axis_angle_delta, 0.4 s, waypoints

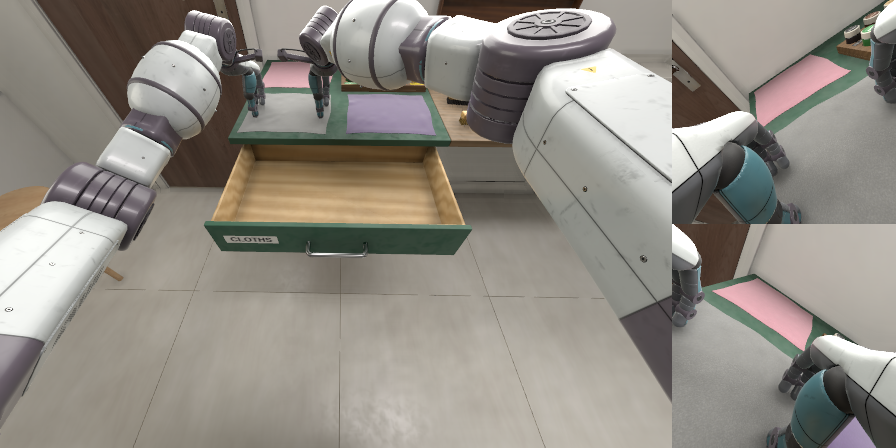R 1053 64 823, 3 1 -100, 100 -1 3, 50, tips 21 23 153, 30 93 155, 6 93 155. L 1056 273 821, 3 -1 -100, -100 0 -3, 50, tips 21 -23 153, 30 -93 155, 6 -94 154. Base. Camera 253 1 1223, 62 1 -79, 2 -100 0

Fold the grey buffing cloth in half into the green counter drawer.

right position: 0.1 0.0 -0.6; gripper: 5.1; thumb: 0.0 0.0 0.0
left position: 0.0 0.0 -0.4; gripper: 5.0; thumb: 0.0 0.0 0.0; index: 0.0 0.1 0.0
base: 0.0 0.0 0.0
